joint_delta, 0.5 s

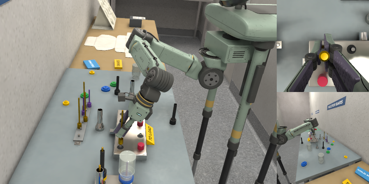R joints 16 112 -86 107 85 -95 -76, 692 273 94, 46 -11 -88, -24 -97 0, 4. Torso joints 606. Base. Camera 883 1099 715, -25 -85 -47, -97 24 7

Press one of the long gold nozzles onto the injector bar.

R496494493495498500496496
